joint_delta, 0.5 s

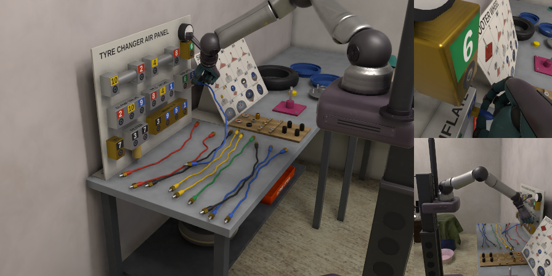R joints 37 72 52 77 77 -59 -29, 707 -157 991, 46 15 -87, -2 -98 -17, 2, tips 18 34 108, 20 57 109, 6 45 62, -10 42 56, -22 41 51. Torso joints 844. Base. Camera -172 1310 1616, 44 -78 -45, -87 -50 1

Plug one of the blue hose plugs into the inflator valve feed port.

R500500500501498501501513t499492499i497510499m500498507r500498505l501497504 B500500500
